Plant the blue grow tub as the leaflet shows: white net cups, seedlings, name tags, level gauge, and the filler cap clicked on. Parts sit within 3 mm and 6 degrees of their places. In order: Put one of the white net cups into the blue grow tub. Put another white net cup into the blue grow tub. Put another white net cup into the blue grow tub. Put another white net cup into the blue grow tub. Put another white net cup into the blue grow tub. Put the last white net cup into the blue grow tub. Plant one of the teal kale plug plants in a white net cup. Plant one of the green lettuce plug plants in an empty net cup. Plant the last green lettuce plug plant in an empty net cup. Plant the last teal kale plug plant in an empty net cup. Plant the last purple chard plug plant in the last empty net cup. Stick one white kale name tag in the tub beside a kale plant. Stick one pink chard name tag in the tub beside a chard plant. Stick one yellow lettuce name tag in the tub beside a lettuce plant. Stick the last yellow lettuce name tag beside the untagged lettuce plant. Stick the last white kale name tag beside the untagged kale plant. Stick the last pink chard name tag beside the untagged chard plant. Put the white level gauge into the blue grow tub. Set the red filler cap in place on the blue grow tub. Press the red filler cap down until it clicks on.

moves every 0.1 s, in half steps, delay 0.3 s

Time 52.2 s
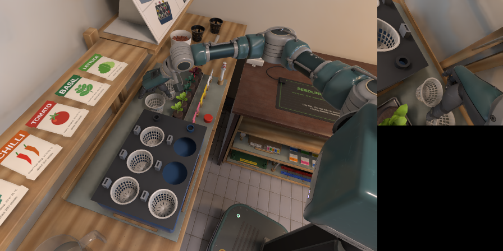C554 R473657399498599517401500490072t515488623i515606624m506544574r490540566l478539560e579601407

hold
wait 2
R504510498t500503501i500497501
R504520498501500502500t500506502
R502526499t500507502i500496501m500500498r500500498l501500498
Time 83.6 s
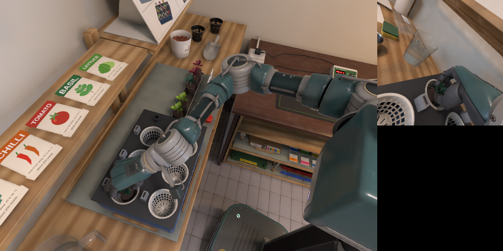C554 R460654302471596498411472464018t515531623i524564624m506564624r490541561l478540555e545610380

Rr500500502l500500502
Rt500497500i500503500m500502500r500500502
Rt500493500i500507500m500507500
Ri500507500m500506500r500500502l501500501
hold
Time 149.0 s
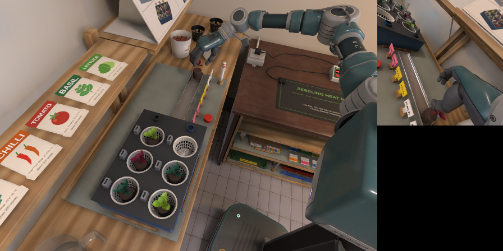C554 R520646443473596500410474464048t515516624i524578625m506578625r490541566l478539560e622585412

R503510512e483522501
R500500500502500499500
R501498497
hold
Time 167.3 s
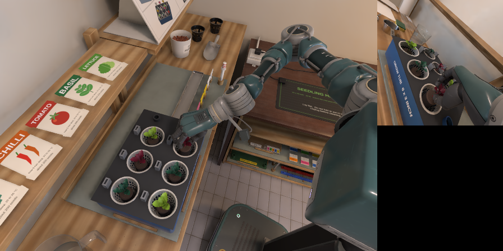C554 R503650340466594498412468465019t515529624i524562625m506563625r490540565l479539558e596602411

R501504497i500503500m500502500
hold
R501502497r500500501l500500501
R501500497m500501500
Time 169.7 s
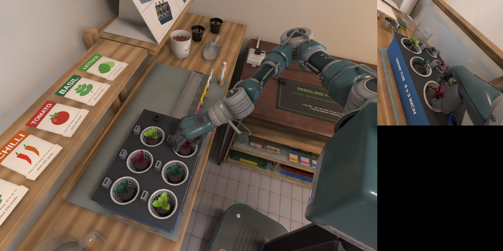C554 R503652341466594498412468465045t515517624i524577625m506577625r490540566l479539559e597604411

R504486500e507484506
R504484500e507482506
R503478497
R499470498
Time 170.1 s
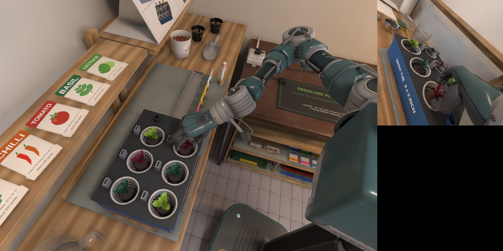C554 R504650341466594498412468465048t515515624i524578625m506578625r490540566l479539559e598602411

R502466510499502498500
R507466530498506496500
R516478559497512495500
R522494585498518492500
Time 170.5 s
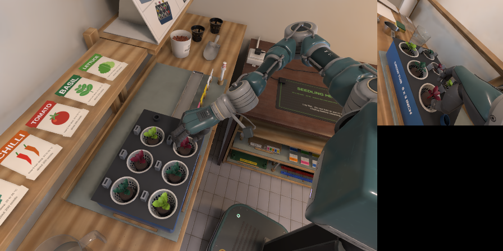C554 R505645341466594498412468465048t515515624i524578625m506578625r490540566l479539559e598599412

R527508600498522490500
R527514602498522490500
R528516599498520490500e568478495
R529516601498522490500
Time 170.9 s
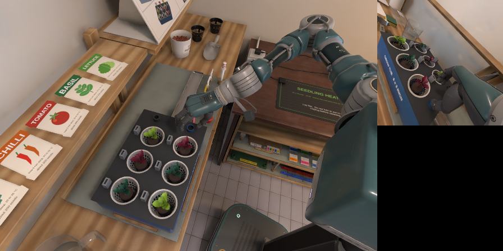C554 R508642356471596500408472474048t515515624i524578625m506578625r490540566l479539559e608593413

R527516602498522490500
R527516602498522490500
R527516600498520492500
R528516599498522492500
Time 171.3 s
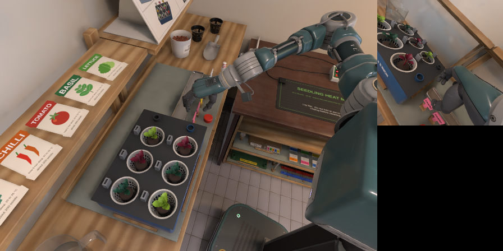C554 R515645378478597501403478490048t515515624i524578625m506578625r490540566l479539559e623589412

R529518601498522490500
R529518601498522490500
R527518602498520490500
R527518600498520490500
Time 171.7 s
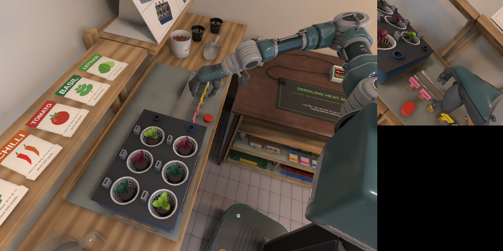C554 R521649400484599502401484506048t515515624i524578625m506578625r490540566l479539559e632589410

R528520597498522492500
R527524591500520491500
R522524571501516493500e491498504
R513522547500510496500e489494505
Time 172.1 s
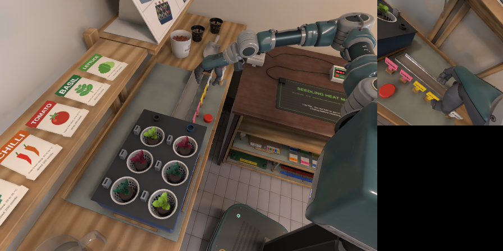C554 R527653422491600501403491521048t515515624i524578625m506578625r490540566l479539559e634589409

R506514522e492498502
R503506505
hold
hold
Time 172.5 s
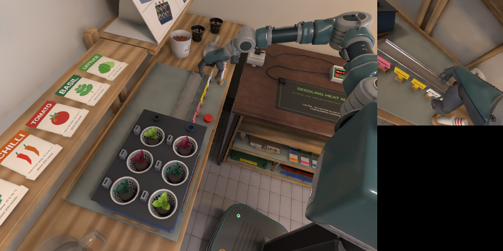C554 R531659436496600501405496531048t515515624i524578625m506578625r490540566l479539559e633588410

hold
hold
R500512496t500503501i500497500m500497500
R502524495t500509501i500492500m500491500
R503530497t500512500i500488500m500488500
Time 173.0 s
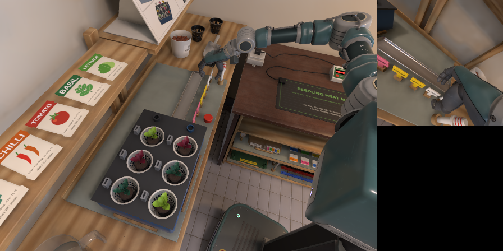C554 R531659437496600501405496531048t515515624i524578625m506578625r490540566l479539559e633588410

R501528497t500512500i500488500m500488500
R500520496t500502500i500499500m500499500
Rt500508498i499497499m500496498r500500499l500500499
R501500497t500503500i500496500m500496500r500500501l501500500
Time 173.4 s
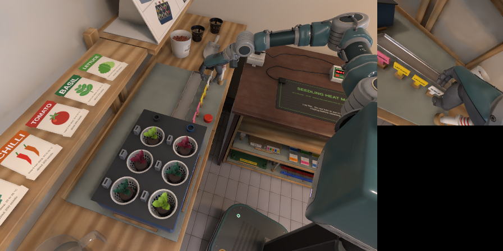C554 R531664437496600501405496531029t515525625i524568625m506568626r490540566l479539559e632589410

Rt500504500i500496500
Rt500499501m500500501r500500501l500500501
Rt500508498i499496499m500496498r500500499l500500499
Rt500502500i500497500m500497500r500500499l500499500
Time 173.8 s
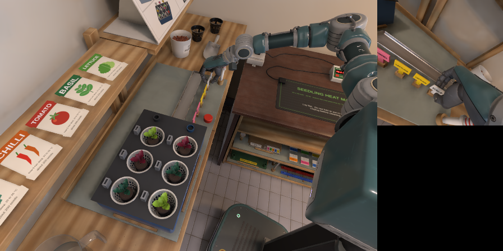C554 R531666437496600501405496531017t515531624i524563625m506562625r490540566l479539559e631590410

Rt500504500i500496500m500496500
Ri500497501m500497501r500500501l500500501
Rt500503500i500496500m500495500
Rt500504500i500495500m500495500
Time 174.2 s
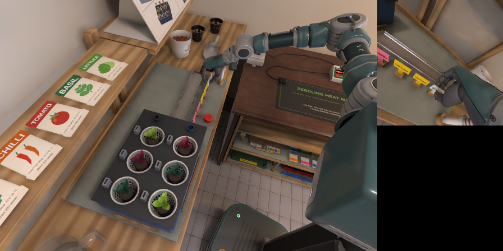C554 R531666437496600501405496531010t515535624i523560625m506559625r490540566l479539559e631590410

Ri500494500m500495500
Rt499500500i500495500m500496500
Rt500507497i499497498m500497498r500500499l500500499
Rt502516494i498495497m499494496r500500497l501500497
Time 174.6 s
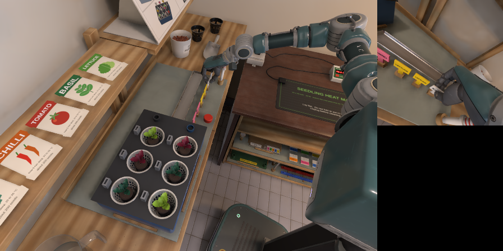C554 R531666437496600501405496531002t515537624i524555626m506554626r490540566l479539560e631590410

Rt503523491i498493496m499492495
R500496496t503520492r500500497l501500497
R498478496i498490496m499490495r500500497l501500497
R495456494t502519492r500500497
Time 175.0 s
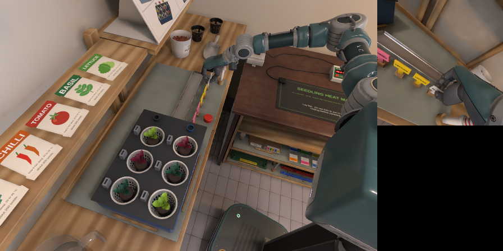C554 R531666437496600501405496531000t515539624i523553625m506553625r490540565l479539558e631590410

R476436480503502501500r500500497l500500498
R453428465r500500497l500500498
R438434443503500501500
R436446424r500501497l500501498
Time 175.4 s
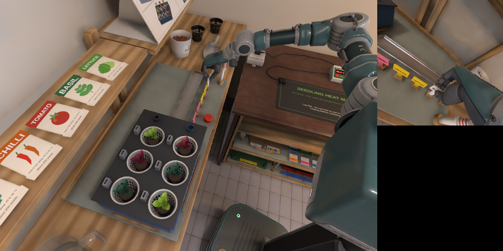C554 R530660436496600502405495531000t515539624i524554625m506553625r491540561l480539555e632589410

R441458411501500502500
R445464404501500502500e454490510
R447468401r499501499l500501499e446488507
R447468399e439492506
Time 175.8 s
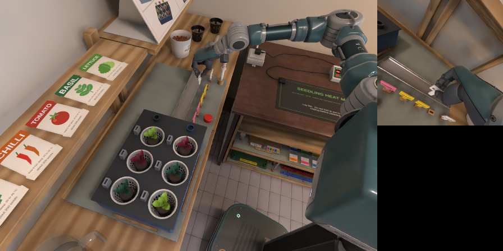C554 R517648423495600503405494531000t515540624i524554625m506553625r491540558l479540552e626588411

R448472398e432494505
R448474398r500502499l500501500e424496502
R448474398501500502500e420494498
R448474398e415492493
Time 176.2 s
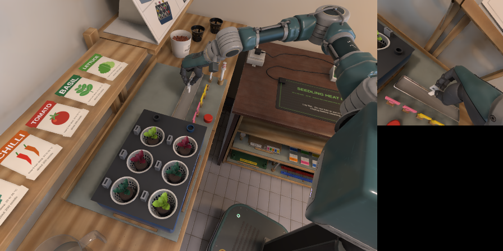C554 R506641403494600503405494531000t515540624i524554625m506553625r490541557l478541551e615586413

R448474398e411492488
R448476398e405488480
R448478398e404486474
R447480399e403490468
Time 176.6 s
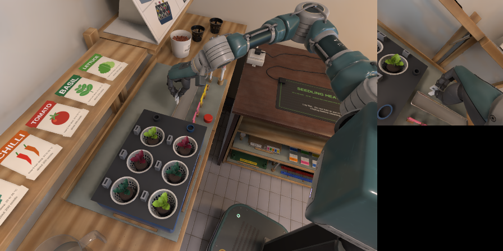C554 R495636382494600503405493531000t515540624i524554625m506553625r490543556l478542551e597584413

R447480399499500503500e405494460
R446486397e406492453
R448494396
R446494397
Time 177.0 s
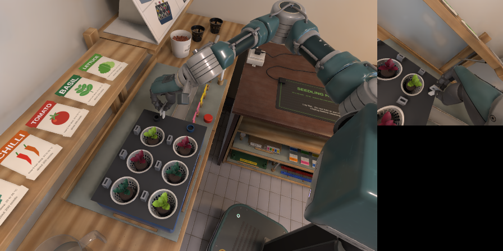C554 R484631361494600503405493531000t515540624i524554625m506553625r490543556l478542551e577582407

R446498397
R444500398499500503500e416502424
R443504401e424502421
R439506402e427504413
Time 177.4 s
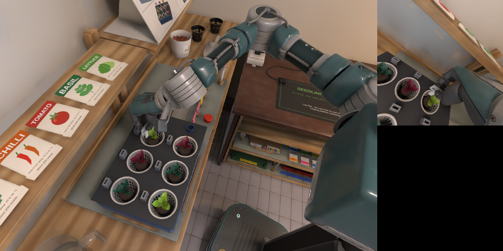C554 R472630340493600502405493531000t515540624i524554625m506553625r490543556l478542551e557581396

R436512409499500498500e434508409
R431512417498500496500e442510408
R440512437e458510424
R453508460499500498500
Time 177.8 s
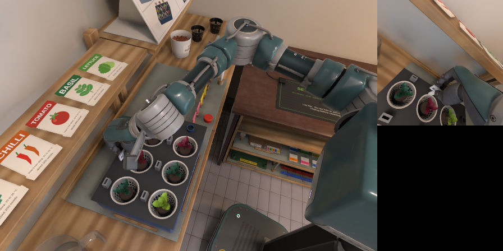C554 R459631319493600502405493531000t515540624i524554625m506553625r490543556l478542551e540581379

R476506482
R493504494
hold
hold
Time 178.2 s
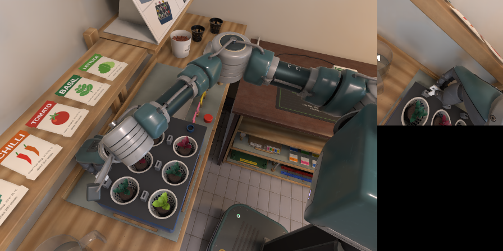C554 R448634307497600501405496532000t515540624i524554625m506553625r490543556l478542551e530583363

hold
hold
hold
hold
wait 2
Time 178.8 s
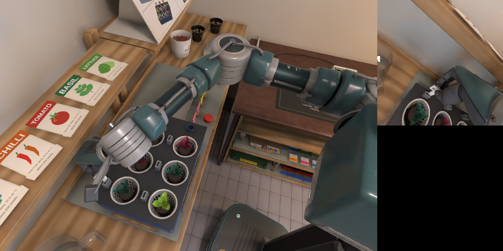C554 R447634307496600501405496531000t515540624i524554625m506553625r490543556l478542551e530583362

R502500499500498500500
R504502498500496500500
R503504497501494502500
R501506497
R501506497501496502500
R501504497501496502500
R502506499t501518493
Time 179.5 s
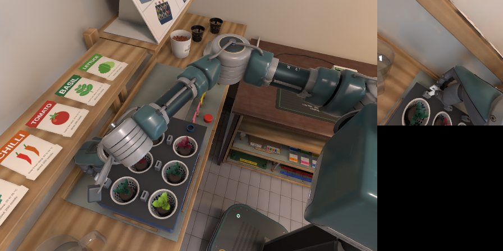C554 R447635307495600501404495528000t515540624i524554625m506553625r490543556l478542551e530584362

R502508499
R502510499
R502510499
hold
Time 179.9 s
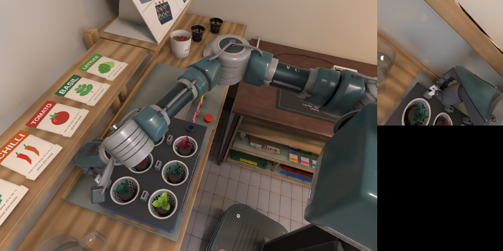C554 R447637307494600501404494527000t515539624i524553625m506553625r490543556l478542551e530585363

hold
hold
R503506497
R503512497e498522496
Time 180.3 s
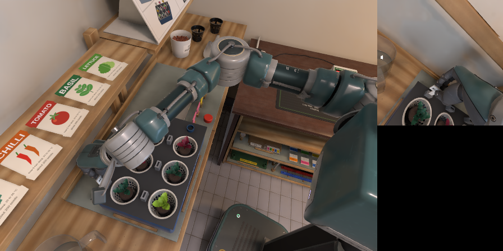C554 R447638307494600501404494527000t515539624i524553625m506553625r490543556l478542551e530586363

R501516497e498528496
R502514499e503528501
R502508499
hold
hold
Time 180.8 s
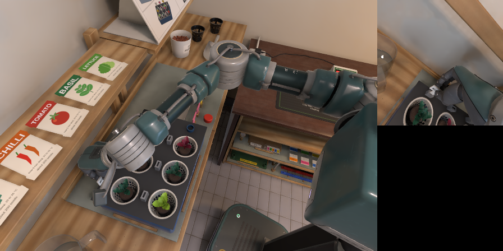C554 R447640307495600501404495527000t515539624i524553625m506553625r490543556l478542551e530589362

hold
Rt501514495i498492497m500493496
Rt500505499i499497499m500497499
Rt500499500i500501500m500501500
Rt500499500
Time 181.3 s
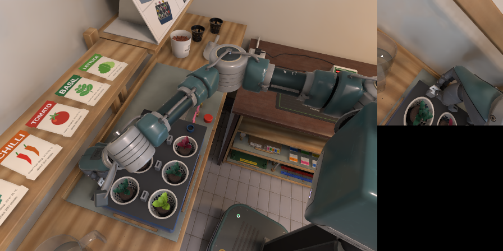C554 R447641307495600501404494527000t515539624i523553625m506553625r490543556l478542551e530591363

Rt500499500i500502500m500502500
Rt500498500i500503500m500502500
Rt500494500i500506500m500507500r500499501l500499501
Rt500491500i500510500m500510500r500499502l500500503
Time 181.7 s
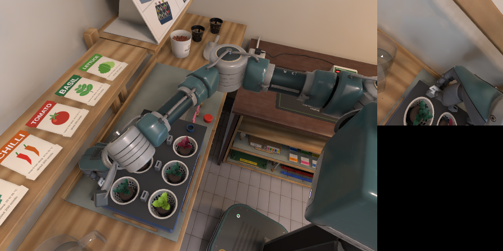C554 R447641307495600501404494527003t515537624i523555625m506554625r490543556l478542551e530591363

Rt500493500r500498506l500499504
Rm500505500r500499504
Rr500499507l501498505
Rr500499505l501498503
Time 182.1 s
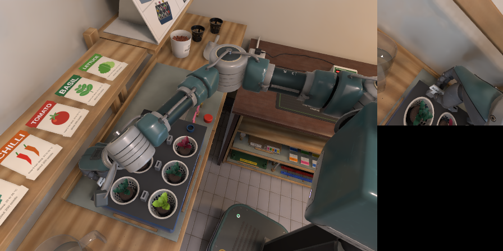C554 R447641307494600501404494527018t515530624i523563625m506563625r490542558l478541553e530591363

R502496499r500499503l501499503
R506478504501500502500r500500501
R513460514500500504500r500500501l500500501
R531460539495500509500l500500501
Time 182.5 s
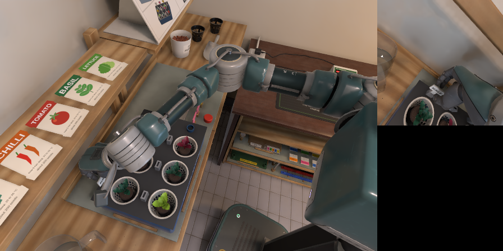C554 R447641307495600501404494527023t515528624i523566625m506566625r490540565l479539558e530591363

R550474565492502510500
R564492581491502509500e562504597
R570506580491502504500e569506592
R572514575490500502500
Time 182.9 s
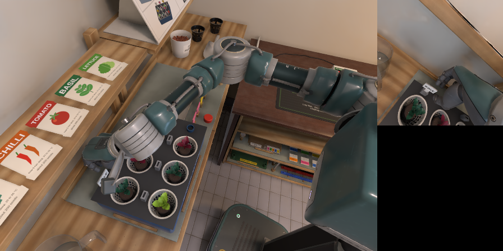C554 R451635313490599499404490527023t515528624i523566625m506566625r490540566l479539559e533589368

R571518573489500501500
R570520575490500498500
R570520575490500498500e596512568
R569520574490500498500e598508560
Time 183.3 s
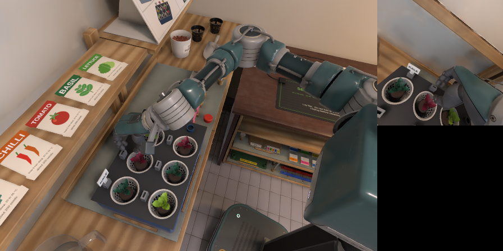C554 R466636330485599492405488529023t515528624i523566625m506566625r490540566l479539560e548591388

R569520574491500500500e604508553
R569522574491500500500e610512546
R569524574488500499500e613508538
R569524574488500499500e613504529
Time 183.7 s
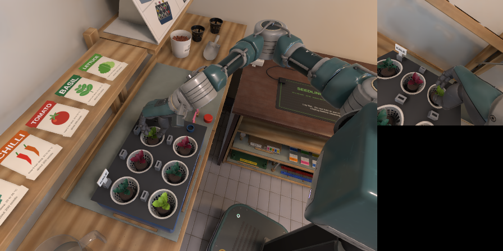C554 R480640346486598486405491530023t515528624i523566625m506566625r490540566l479539560e568594403

R569526574489500501500e613500520
R569530572491500500500e612498514
R566536571491500500500e604494507
R562542568491500500500
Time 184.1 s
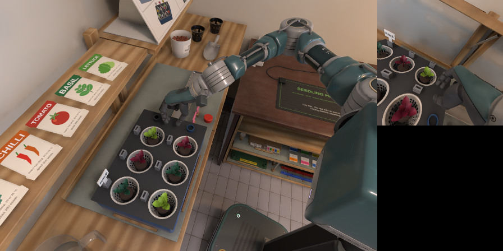C554 R495645362486597478405493530023t515528624i523566625m506566625r490540566l479539560e591596411

R559544561491500500500
R545540545493500499500
R530534528496500500500
R514520511
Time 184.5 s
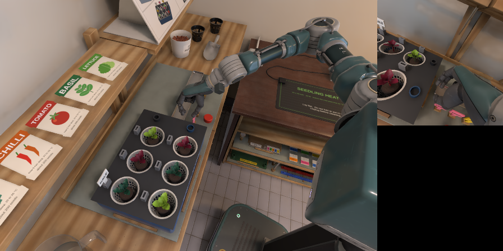C554 R508653377485595472405495531023t515528624i523566625m506566625r490540566l479539560e613595413

R505510502
hold
hold
hold
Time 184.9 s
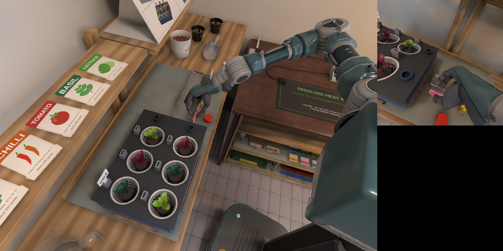C554 R514659383485594469405495531023t515528624i523566625m506566625r490540566l479539560e622595412

hold
hold
R497498495
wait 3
R501510497t500502500i500497500m500497500
